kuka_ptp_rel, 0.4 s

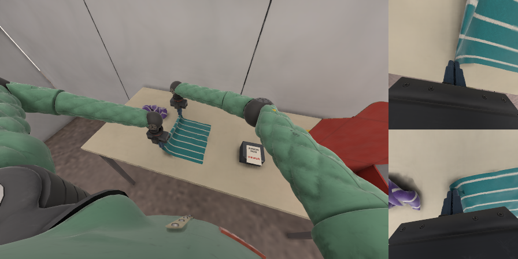R joints 75 -10 -95 58 78 -80 69, 793 342 65, 0 -1 -100, 0 -100 1, 1. L joints 88 71 -120 134 66 -68 68, 491 341 72, -1 0 -100, 1 -100 0, 2. Torso joints 760. Base. Head 17 49. Camera 138 31 715, 62 19 -76, 30 -96 0

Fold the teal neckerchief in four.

R: PTP_REL {A1 -2.12, A2 -2.32, A3 -0.63, A4 -4.41, A5 -1.11, A6 1.69, A7 -1.62}
R: GRIP(2.6)
L: PTP_REL {A1 -2.70, A2 -0.17, A3 -1.35, A4 -2.38, A5 -3.29, A6 3.07, A7 -0.50}
L: GRIP(3.0)
SET_torso({t1 1.2})
SET_base({forward 0.0, left -0.1, turn_left -0.05})
